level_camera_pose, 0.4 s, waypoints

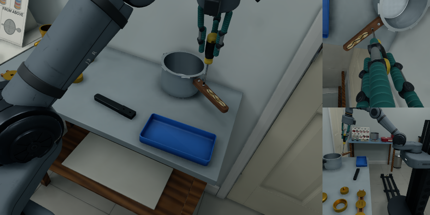R 174 333 606, 14 97 19, -61 -7 79, 33. Base. Camera 592, 7 69 72, 99 -10 0
R543583402514597519439493579033 B500500500

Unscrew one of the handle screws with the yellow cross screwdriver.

R543585401514597518405508530000
